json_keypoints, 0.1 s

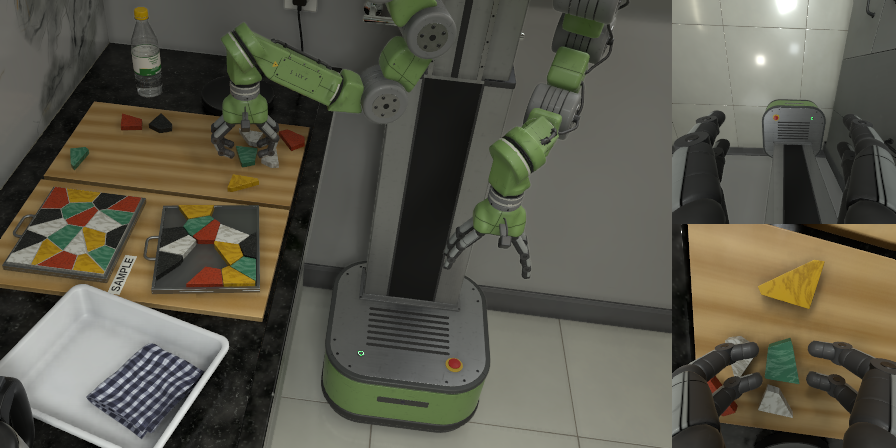R 144 -436 40, 0 0 -100, 23 -97 0, 48, tips 19 -32 131, 18 32 131, -18 32 130, -18 -32 130. L 380 77 26, 0 0 -100, 0 -100 0, 126, tips 18 74 147, 18 -74 147, -18 -74 147, -18 74 147. Base. Camera 1406 -172 978, -75 -3 -66, -10 99 7
{"right": {"points": [144.1, -435.6, 159.8, 136.4, -402.9, 39.7, 151.9, -468.8, 39.9], "thumb": [18.6, -32.1, 130.8], "index": [18.4, 31.7, 130.7], "middle": [-18.4, 31.6, 130.4], "ring": [-18.4, -31.8, 130.5]}, "left": {"points": [380.5, 76.9, 146.1, 380.4, 3.9, 26.1, 380.4, 150.0, 26.2], "thumb": [18.4, 74.0, 146.6], "index": [18.4, -74.1, 146.5], "middle": [-18.4, -74.1, 146.5], "ring": [-18.4, 74.1, 146.5]}, "base": [0.0, 0.0, 0.000]}

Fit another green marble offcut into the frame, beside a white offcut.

{"right": {"points": [139.0, -436.8, 161.4, 131.3, -404.2, 41.3, 146.8, -470.0, 41.5], "thumb": [18.6, -32.0, 130.8], "index": [18.4, 31.8, 130.6], "middle": [-18.4, 31.7, 130.3], "ring": [-18.4, -31.5, 130.3]}, "base": [0.0, -0.2, 0.000]}
